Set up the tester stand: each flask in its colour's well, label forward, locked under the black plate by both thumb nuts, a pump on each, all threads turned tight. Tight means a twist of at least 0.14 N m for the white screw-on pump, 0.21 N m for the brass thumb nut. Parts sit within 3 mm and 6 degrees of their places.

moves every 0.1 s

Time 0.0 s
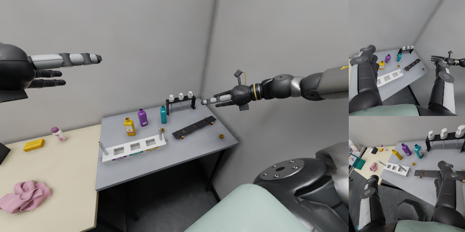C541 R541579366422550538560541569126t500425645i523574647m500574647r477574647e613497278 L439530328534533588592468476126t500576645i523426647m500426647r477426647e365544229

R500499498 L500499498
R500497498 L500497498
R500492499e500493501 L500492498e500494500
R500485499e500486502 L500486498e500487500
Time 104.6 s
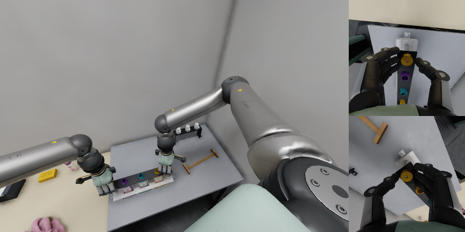C541 R492666338500600500485500401035t500473645i523524646m500526647r477525646e553558351 L423667314500600500459500591035t500527645i523475647m500475647r477476646e384561262

R500499499500444501500 L501499499500445500500r500499501
R501500498499445500500e493491501 L500500499500445499500
R501499499500445500500 L500499499500444499500e499511497
R500499499500445500500 L500499498500445500500
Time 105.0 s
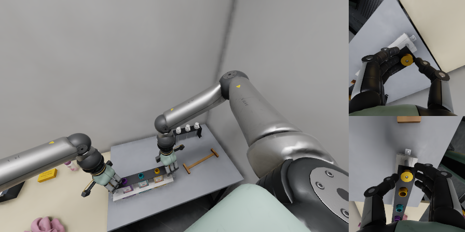C541 R492666338501600500563500422035t500473645i523524646m500526647r477525646e551553351 L423667315500600500405500531034t500527645i523475647m500475647r477475647e383566260

R500499499500445500500 L501499499500445500500e501503500
R501499499500445500500 L500500499500445499500e501497502
R500499499500445501500e500501500 L500499500500445499500
R500499499500444501500e503507500 L500499499500445500500e502501502
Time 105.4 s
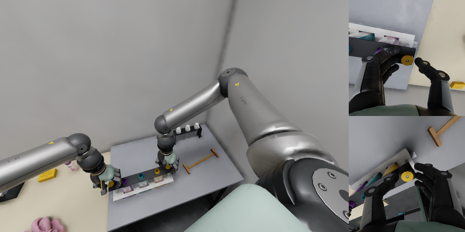C541 R492666338500600500600500494035t500473645i523524646m500526647r477525646e550551351 L423667315501600500413500451034t500527645i523475647m500475647r477475647e383567260

R501500499500445500500 L500500498500445500500e501500501
R501499499500445500500e498500500 L501499499500445499500e502499503
R500499499500444500500t500502500i500499500m500498500r500499500e500503500 L500500498500444499500t500498500i500502500m500502500r500503500e501501501
R499499499500445500500t500505500i500496500m500494500r500495500 L499498499500445500500t500495500i500505500m500505500r500506500e501501501
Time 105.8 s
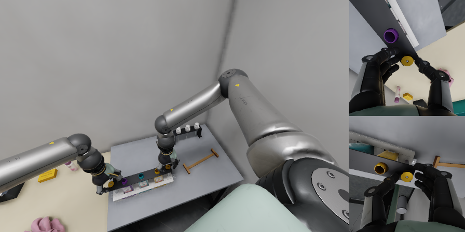C541 R492666338500600501571499570033t500474645i523524646m500525647r477524646e550552351 L423667315500600500477500403033t500526645i523476647m500476647r477476647e383567260

R500500499500449500500 L500499499500449499500t500495500m500505500e500499500
R500499499500468500500t500505500i500496500m500494500r500495500 L500499499500468500500t500495500i500505500m500505500r500506500
R500499499500489500500t500505500i500496500m500495500r500495500 L500499499500489500500t500499500i500502500m500502500r500501500
Rt500501500i500499500m500499499r500499500 Lt500492498i500503499m500503499r500504499
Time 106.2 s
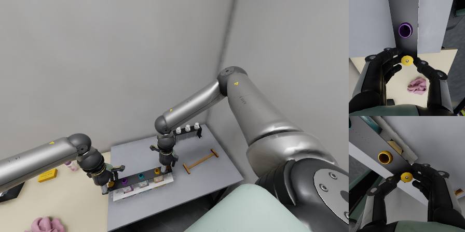C541 R492666338500600501539499592025t500478645i523520646m500520647r477519646e549550351 L423667315500600500516500401025t500523645i523481647m500480647r477482647e383567260

Rt500512495i500495498m500493497r500495498 Lt500485494i500506498m500507497r500507497
Rt500522490i500490496m500487495r500490496 Lt500481492i500508497m500509496r500509496
Rt500525488i500489496m500484495r500488496 Lt500481492i500507498m500510497r500508497
R501499500500513500500t500522490r500492497 L501499500500512500500t500481492i500506498m500513496
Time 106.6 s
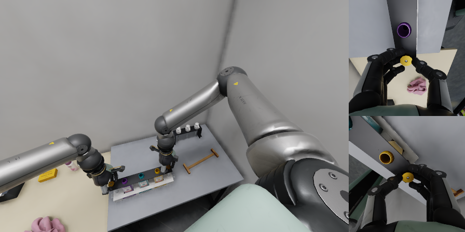C541 R492666338500600501541499591022t500483643i523510643m500522647r477509643e549550351 L423667314500600500514500401022t500519644i523488644m500479646r477490643e383567260

R502498501500535500500t500520491i500496499m500481494r500496499 L501498501501534500500i500503499r500503499
R502498501500550500500t500517493i500499500r500499500 L501498502501550501500i500504499m500516495r500503499e503486506
R502499501500555500500t500514494i500501501m500482494r500501501 L501499502500556501500t500484494i500502500r500502500
R503499500500556500500t500512496i500502502m500485496r500503502 L502498501500556500500t500485494i500501500
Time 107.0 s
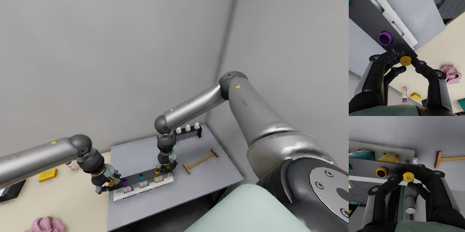C541 R492666338500600500591500541022t500483644i523508643m500522647r477507643e551554351 L423668314500600500445500417022t500518644i523492643m500479646r477493643e384562262

R503499499500556500500t500510496i500503501m500486496e504508500 L503498501500556500500t500486495i500499501m500515496r500499501e506485508
R503499499500555499500t500509497i500503501m500487496r500503501 L503499500500556500500t500487495i500498501m500513496r500498501
R503499498500556500500t500508497i500503501m500488497r500503501 L503498500501557500500t500489496i500497501m500512497
R502499498500556500500t500507498i500503501r500503501 L503498499501557500500t500490497i500497501r500498501
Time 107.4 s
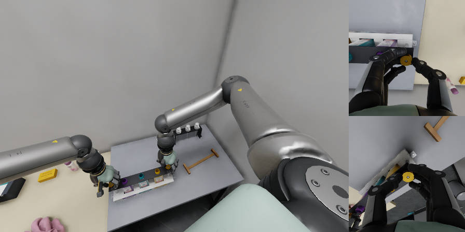C541 R492666338500600500595500469022t500482644i523511644m500522647r477510644e554557350 L423667314501600500403500474022t500519644i523490644m500479647r477492644e386556263

R502499497500555500500t500507498m500487496 L503499499500556501500m500511497r500498501e508485509
R502499497500556500500t500507498e500508499 L503499499500556501500t500491497i500498501r500498501
R501499497500557500500m500489496r500501500 L503499498500557500500m500509498r500498501
R500499497500555499500i500501501m500490497r500501500 L503499498500556500500t500491497
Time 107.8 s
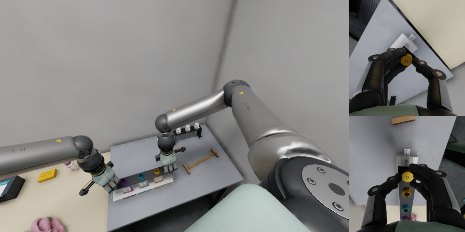C541 R492666338500600500532500405022t500481645i523513645m500521647r477512645e556561350 L423667314500600500422500562022t500520645i523488645m500480647r477490645e388549266

R500499497500556499500t500507497 L502499498500557500500t500492497i500498500r500498500e506492505
R500499497500555500500r500501500 L502499497500556500500
R499499497500556500500e502508499 L501499497500556500500t500493497m500508497e502500502
R499499497500556500500 L501499497500556501500t500492497e499503500
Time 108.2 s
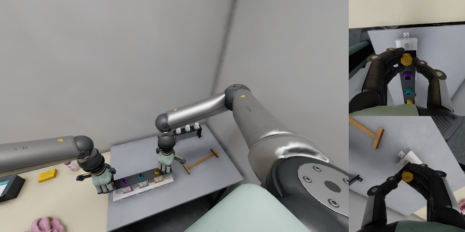C541 R492666338500600499451499413023t500480645i523514646m500520647r477513645e557565349 L423667314500600499493501600023t500520645i523486645m500480647r477488645e390546267

R499499498501556500500t500510497m500489497r500499500 L501499498501557500500t500490496i500501500m500509497r500501500e501502501
R499499498501554500500t500511496i500499499e497498501 L500499498500556500500t500488496i500502500m500510497r500502500e500501501
R499499498500555500500 L500499498500556500500t500487496m500511497e501503501
R498499499500555500500t500512496i500498499m500488496r500498499 L500499498501555500500i500502499r500502499e500502500
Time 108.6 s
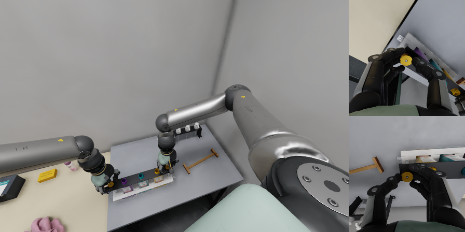C541 R492666338500600500403500477022t500480645i523513645m500520647r477512645e558565349 L423667314500600500570500571022t500519644i523488645m500479647r477490645e390547267

R498499499500556500500r500499500e498502500 L500499498501556500500t500488496m500512496e501500501
R499499499500555500500t500506498i500499500m500494498e496496501 L499499498500555501500t500495498m500507498e500499501
R499499499500555500500t500499500i500501500m500500501r500501500 L499499498500555501500t500501500i500499501m500501500r500499501e501502501
Rm500501500 L499499499500530500500t500501500i500498501m500500499r500498501
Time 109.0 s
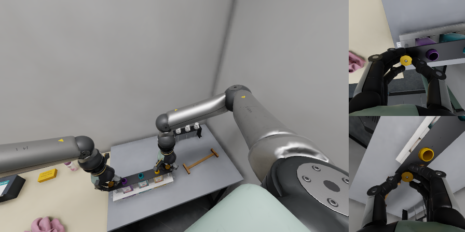C541 R492666338499600500415500553024t500479645i523513645m500521648r477512645e558565350 L423667314499600500600501501024t500520645i523488645m500478647r477490644e390547268

R499499499500487500500t500499500i500502500r500502500 L499499499501486499500t500501500i500498501m500499500r500498501
R499498499500455500500i500502500m500501499r500502500e493493501 L499499499501456499500t500501500i500498500r500498500
R499498499501446500500t500499500i500503501m500501500r500503501 L499499498500447500500t500501499i500497500m500499500r500497500
R499499499501445501500t500496500i500506501m500505500r500506501 L499499498500445500500t500505499i500494500m500496499r500494500
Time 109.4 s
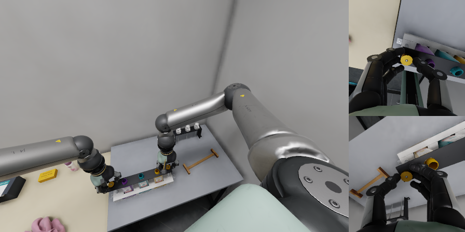C541 R492666338500600500400500493028t500477645i523515645m500522647r477514645e557564350 L423668314500600500581500559027t500522645i523486645m500477647r477488645e387552266

R500500499500445500500t500494500i500508501m500504500r500509501e495491502 L500500498500444499500t500507500i500491501m500496500r500489501
R500499499500444500500t500494499i500508501r500509501 L500499499500444499500t500507500i500491501m500498500r500489501
R500499498500444500500t500498500 L500499499500445500500t500503500r500492501
R501499498500445500500e495490501 L500499499500445500500t500500501i500496501m500501500r500496501
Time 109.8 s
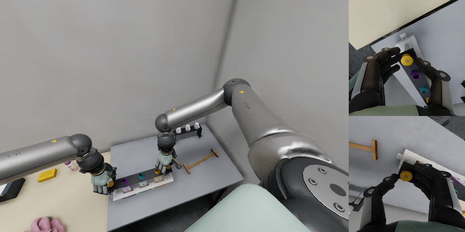C541 R492665338500600500431499428036t500472645i523523646m500526647r477523646e555560350 L423666314500600500520500598036t500528645i523477646m500474647r477477646e385558262

R501499498500446500500t500502500m500500499 L502500498500446499500t500499500r500498501e499510498
R501499498500444500500i500501500r500501500 L501500499500444499500
R500500499500445500500t500501500 L500500499499444500500
R500500499500446500500e491490501 L500499499499445500500
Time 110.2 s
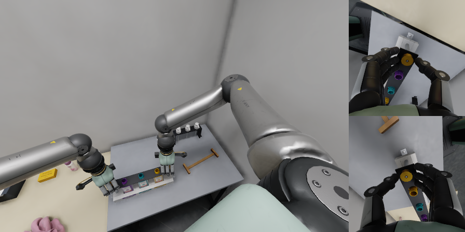C541 R492666338500600500516500401035t500473645i523524646m500525646r477524646e553556351 L423667314500600499433500574034t500527645i523476646m500475647r477475647e384563261

R500499499500445500500 L501499499500446500500e501511499
R500499499500444500500 L500499499500445500500e500507498
R500499499500445500500 L501499499500445499500e501500501
R501499499500445500500e497498500 L500500498500444500500e500498500
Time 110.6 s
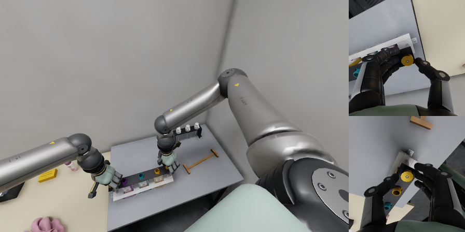C541 R492666338501600500584500445035t500473645i523524646m500525646r477524646e550551351 L423667314500600500400500501034t500527645i523476646m500475647r477475647e384567260

R501499499499445500500e500504500 L500499499500444500500
R501500499499445500500 L501499499500445499500e501501501
R500499499500444501500e500501500 L500499499500445500500
R500499499500444501500 L500499499500445500500e502499503
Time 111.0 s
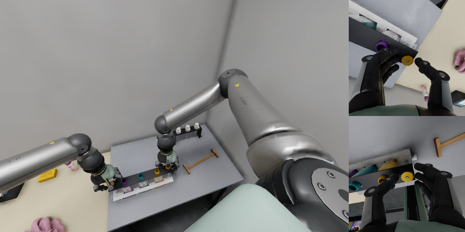C541 R492666338500600500597500525035t500473645i523524646m500525646r477524646e550551351 L423667314500600500432500427034t500527645i523476646m500475647r477475647e383567260

R501499499500444500500e498500500 L500500498500444499500e501499502
R500499499500445500500t500503500i500498500m500497500r500497500 L500499499500445499500t500497500i500503500m500504500r500504500e501502501
R500499498500446500500t500505500i500496500m500496500r500496500 L500499499500445500500t500496500i500505500m500505500r500505500e501503500
R500499499500457500500t500505500r500496500e497497500 L499499499500457500500t500496500m500505500r500505500
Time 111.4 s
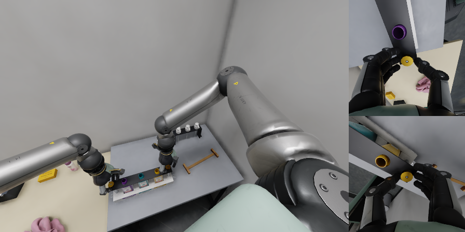C541 R492666338500600501549499587029t500476645i523522646m500523646r477522646e549549351 L423667315500600500506500400029t500525645i523478646m500478647r477479647e383567260

R500499499500479501500t500505500i500496500m500496500r500496500 L500499499500479500500t500496500i500505500m500505500r500505500
Rt500505500i500496500m500496500r500496500 Lt500496500i500504500m500505500r500504500
R500499499t500499500i500496500m500496500r500496500 Lt500499500i500499500m500501500r500501500
Rt500506498i500499500m500498500r500498500 Lt500488496i500505498m500507497r500505498
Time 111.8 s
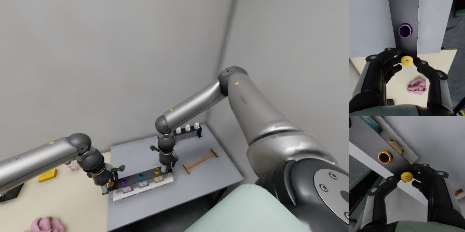C541 R492666338500600501539500592025t500478645i523518646m500521647r477518646e549550351 L423667315500600500517500401025t500523645i523481646m500480647r477482647e383568260

R500499499500512499500t500518493i500494498m500492498r500494498 L500500499501513500500t500478490i500510496m500512495r500510496e500495501
R500499499500534499500t500527487i500489496m500487495r500489496 L501500499501535500500t500474488i500513495m500515494r500512495
R501499500500550500500t500524489i500490496 L501498500500549500500t500478490i500508497m500515495r500508497
R502499501501555500500t500520491i500493498m500483495 L501498501500555500500t500481492i500504499m500518494r500505499e504486507
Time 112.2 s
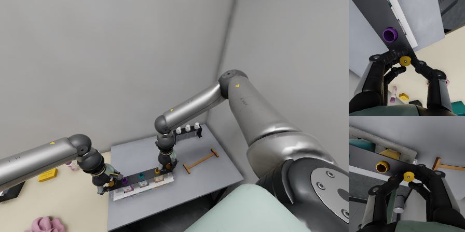C541 R492666338500600500581500558021t500484643i523509643m500523647r477508643e551552351 L423667314501600500464500407021t500517643i523493642m500478647r477493642e384565261

R503499501501556500500t500516494i500499500m500482495r500499500 L502498502500556501500t500484493r500501500
R504499500500555500500t500513495i500502501m500485496r500502501e505507500 L503498502501556501500t500486494i500499501m500518495r500499501
R504499500500556500500t500510496m500487496r500503501 L503498501501556500500t500487495i500498501m500517495r500498501e505484507
R503499499500556499500t500509497i500504502m500489497r500504502 L503498501500556500500t500488496m500515496r500497502
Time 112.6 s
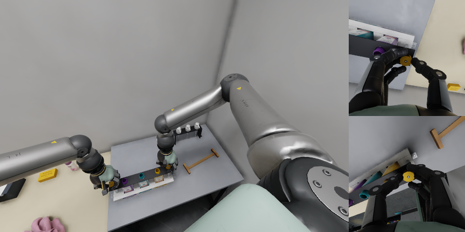C541 R492666338500600500598500480022t500483644i523509643m500523647r477509643e553556351 L423668314500600500407500464022t500518644i523492643m500479647r477493643e385559262

R503500498500555500500t500507498i500504502m500490498r500504502 L503499500500556501500t500489496i500497501
R503499497500556500500m500490497 L504498500500556501500t500489496m500514496r500498501
R503499497500556500500t500506498i500503501m500491498r500503501 L504498499500556500500t500490496i500497501m500512496r500498500
R502500497500556500500t500505498m500493498 L503499499500557500500i500498501r500498500e510484509
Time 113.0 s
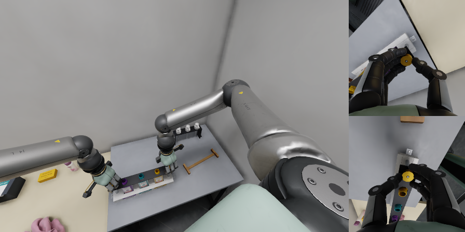C541 R492666338500600500559500419023t500482645i523513645m500522647r477512645e555561350 L423668314500600499406500535022t500520644i523490644m500480647r477491644e387553264

R501499496500555500500t500505498i500503500r500502500e501509499 L503499499500556500500t500490496m500511497
R501499496500555500500i500502501m500492498e500507499 L503499499500556500500e509489507
R501500497500556500500m500493498r500501500e501507499 L502499498500556500500t500489496e504496503
R501500497500555500500t500510497i500499500m500493498r500499500 L502499498501556500500t500488496i500501500m500512497r500501500e501500501
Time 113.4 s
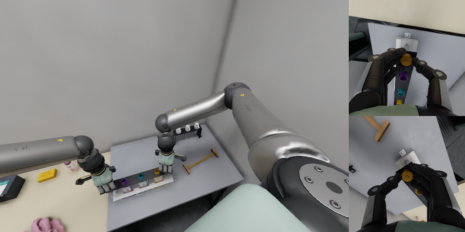C541 R492666338500600500470500405023t500480645i523515646m500521647r477514645e557563350 L423667314500600499474501596022t500520644i523489644m500480647r477490644e390547267

R500499497500555500500t500511496i500498499m500492498 L502499498501555500500e501499501
R500499497499555500500 L501499498500555500500m500513496e502501502
R500500497499556500500t500510497e498502500 L501499497500557501500e500503501
R499500497500555500500e496499501 L501499497500556501500t500490497e501502502
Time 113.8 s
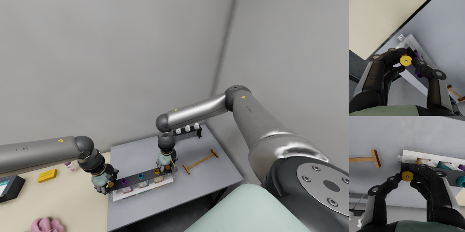C541 R492666338500600500409499458022t500481645i523514645m500521647r477513645e558565349 L423668314499600500554501584022t500519644i523490644m500479647r477490644e389547267

R499499497500556499500t500509497 L500499497500556500500t500491497i500499500m500512496r500499500e500503500
R499499497500555500500 L500499498500555500500i500499501r500499501e501501501
R498499498500555500500t500504499m500496499e499503500 L500499498500555500500t500496498m500506498e501498502
R498499498500556500500t500500499m500499500 L500499498501556500500t500500499i500501500m500500501r500501500e500500500
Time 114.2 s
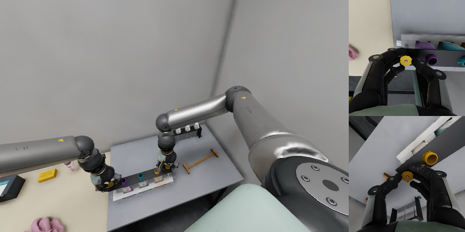C541 R492666338500600500404500529023t500480645i523514645m500521647r477513645e558566349 L423667314499600500596501527023t500519644i523489645m500479647r477489645e390547267

Rt500499500i500501500m500501500r500501500e494494501 Lt500501500i500500499m500499500r500500499
R498499498500490500500e491488502 L499499499500490500500
R498499499500460500500t500499500i500502500m500502500r500502500 L499499499500460500500t500501500i500498500m500500499r500498500
R499499499500451501500i500502500r500502500e495492501 L499499498500451499500t500501500m500499500
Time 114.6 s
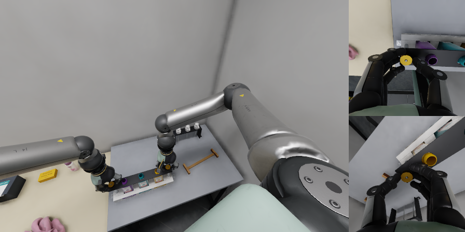C541 R492667338500600499404500528026t500478645i523515645m500522647r477514645e556564350 L423668314499600500596501528026t500521645i523489644m500477647r477490644e389550267

R500499500500449501500t500496499i500506500m500505500r500506500 L499499499500450499500t500505500i500494501m500496500r500494501
R500499499500449500500t500495499i500508501r500509501 L500500499500449500500t500507500i500489502m500496500r500489502
R500499498500450500500t500495499i500507501m500502499r500508501 L500500498500450500500i500489501m500498499r500489501
R501499498500450500500t500498500i500505501r500506501 L500499498500451500500t500503500i500492501m500500499r500491501
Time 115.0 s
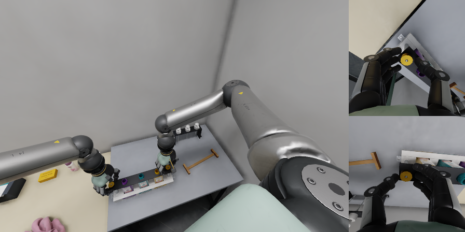C541 R492667338500600499416500445035t500473645i523522646m500526647r477522646e555561350 L423668314500600500542500591035t500527645i523479646m500474647r477479646e386556264

R501499498500450500500i500503501m500499500 L500499499500451500500r500495501
R500499499500450501500 L501499499500450500500t500499500i500498501r500497501
R500499499500449501500 L501499499500450500500i500498501e499509498
R501499499500450500500i500501500e493491501 L501500499500451499500
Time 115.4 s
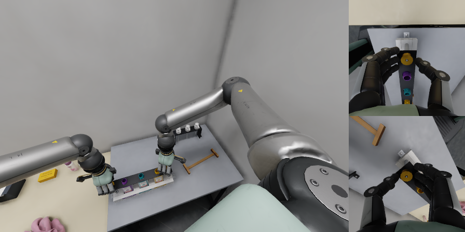C541 R492666338500600499477499403035t500473645i523524647m500525647r477524646e554558351 L423667314500600500469500595034t500527645i523475647m500475646r477476647e384561262

R501499498500450500500 L500500498500451499500
R500499498500450500500 L499499499500450500500
R500500499500450500500e493491501 L500500499500449500500
R500499499500449500500 L501499499500450500500
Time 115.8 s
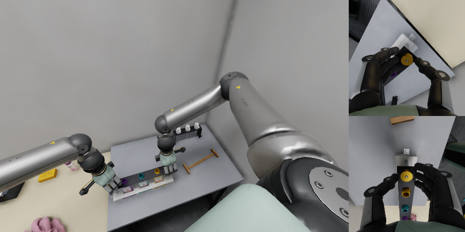C541 R492666338501600500550499414035t500473645i523525646m500525647r477524646e552554351 L423667315500600500412500548034t500527645i523475647m500475646r477475647e384566260

R501499499500449500500 L501499498500450499500e501503501
R501500499500451500500 L500499499500451499500e501498502
R500499498500450501500t500503500i500497500m500496500r500497500 L501499499500451500500t500497500i500504500m500503500r500503500e501499501
R500499496500449501500t500507500i500493500m500492500r500494500e501504500 L502500496500450500500t500494500i500507500m500507500r500507500e501501501
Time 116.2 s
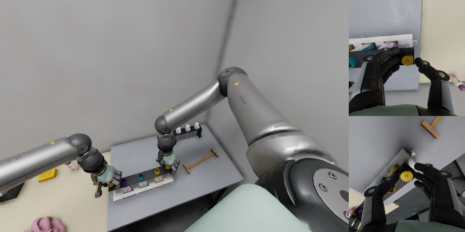C541 R492666338500600500593500463034t500473645i523525646m500524647r477524646e549550351 L423667314500600500401500485033t500526645i523476647m500475646r477476647e383567260

R500499496500461500500t500510500i500490500m500490500r500490500e502511500 L502500496500461500500t500491500i500510500m500510500r500510500
R501499497500482500500t500510500i500494500m500494500r500496500 L501499497500481500500t500490500i500506500m500510500r500505500e500500500
R500499499500495500500t500501500i500495500m500500499r500495500 Lt500501500i500506500m500505500r500505500
Rt500506498i500498499m500494498r500498499 Lt500494498i500503499m500504499r500502499
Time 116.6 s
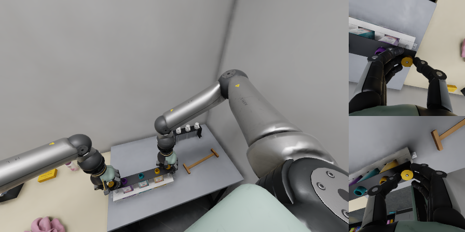C541 R492666337501600500600499498024t500479646i523516647m500521647r477516646e550552351 L424667314500600500413500451024t500523646i523485647m500481648r477484647e383566260

Rt500518492i500492497m500486495r500491497 Lt500481492i500508497m500510496r500509497
Rt500529485i500487494m500480493r500487494 Lt500469485i500513494m500516493r500514494
R501499499500504500500t500531483i500486494m500479492r500486494 L501499499500504500500t500468483i500513494m500518492r500514494
R501499500500523500500t500529484i500490496m500477491r500491496 L501499499500523500500t500470484i500510496m500523491r500510496
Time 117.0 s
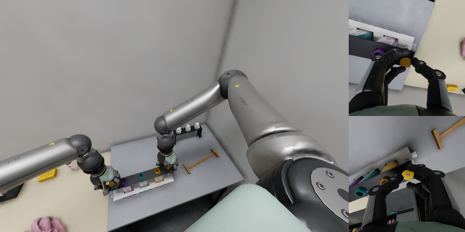C541 R492666337501600500600499492020t500484644i523509644m500521647r477503641e551552351 L424667313500600500410500456020t500517643i523497641m500478647r477492643e384566260

R502498500500543500500t500527486i500491497m500475491r500496499 L502498499500542500500t500473486m500525490r500508497
R502498500501553500500t500525487i500492497r500500501 L502498500500552500500t500476488i500501500
R502498500501554500500t500524487m500476491e502508500 L503498500500554500500t500477489i500499501r500506498e504485506
R502498499500554500500t500523488i500493497r500501501 L503498499501554500500t500478489m500525491
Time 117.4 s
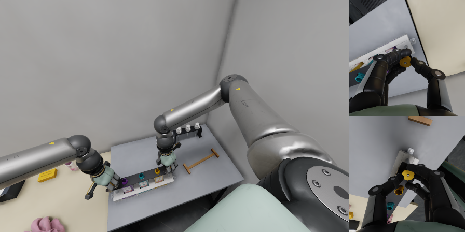C541 R491666337501600500573500432020t500484643i523509644m500521647r477502641e553556350 L423668313500600499402500520020t500516643i523500641m500479647r477493644e384562260

R502498499500555500500t500522489m500477492r500501501 L503498499501555500500t500478490i500498501m500524491r500505498
R502498499500554500500i500494498 L503498499500554501500t500479490m500523491
R502498498500555500500t500521490r500501501e502508499 L503498499500555501500t500480491i500498501m500522492r500504499e508485509
R502498498501554500500m500478492r500501500 L503498499500553500500r500503499
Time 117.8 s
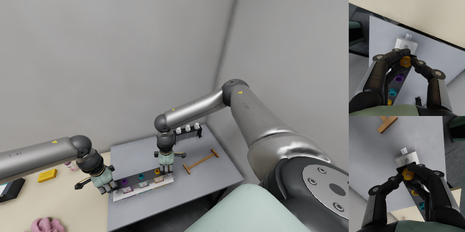C541 R491667338500600499491499400020t500484644i523509644m500521647r477503642e555560350 L422668313500600499455501589020t500517644i523498642m500479647r477493644e385556262

R501498498501555500500t500520490i500495498 L503498498500554500500t500480491
R501498498500554500500t500520491r500501500 L503498498501554500500
R501498498500554500500t500519491m500479492r500502500e501507499 L502498498501554500500t500481491i500499500m500521492e510486508
R501498497500555500500 L502498498500555500500r500502499
